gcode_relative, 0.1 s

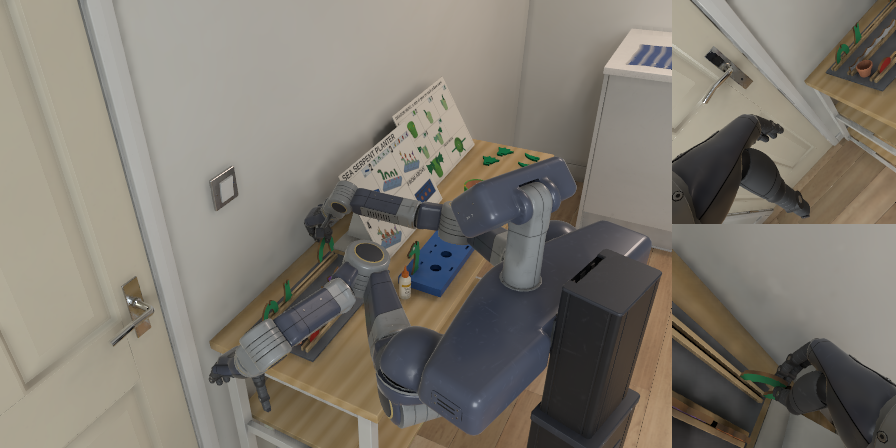R 768 -196 865, 8 -33 -94, 97 26 -1, 1, tips 15 37 124, 23 53 125, 7 53 125, -10 41 57, -21 41 52. L 398 340 950, 0 0 -100, -100 0 0, 96, tips 15 12 123, 21 -106 124, 4 -106 125, -13 -107 122, -28 -104 102. Base. Camera -373 765 1891, 63 -55 -55, -69 -72 -5

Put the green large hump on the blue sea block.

T1 G91 G1 X-0.6 Y0.3 Z0.1 A0.0 B0.0 C0.0 S0.0
T1 M100 (little) -0.4 1.1 -1.0
